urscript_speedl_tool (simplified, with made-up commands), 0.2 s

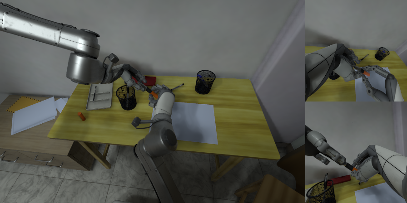R -23 466 418, -38 50 77, 59 -51 62, 9, tips 16 36 133, 25 61 135, 6 61 135, -11 68 132. L -65 428 427, 68 73 -11, 4 -18 -98, 25, tips 15 -30 134, 26 -71 135, 7 -72 135, -11 -43 72. Base. Camera 627, -4 78 62, 100 6 0

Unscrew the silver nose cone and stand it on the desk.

right: speedl(in_tool([0.000, 0.000, 0.000, 0.00, 0.00, 0.00]), a=5)
right: rq_move(255)
right: set_thumb([0.000, 0.000, 0.000])
right: set_index([0.000, 0.000, 0.000])
right: set_middle([0.000, 0.000, 0.000])
right: set_ring([0.000, 0.000, 0.000])
left: speedl(in_tool([-0.005, 0.001, 0.001, 0.02, 0.02, 0.02]), a=5)
left: rq_move(212)
left: set_thumb([0.003, -0.025, 0.000])
left: set_index([0.001, 0.018, 0.001])
left: set_middle([-0.001, 0.019, -0.001])
left: set_ring([0.000, 0.000, 0.000])
set_base([0.000, 0.000, 0.00])
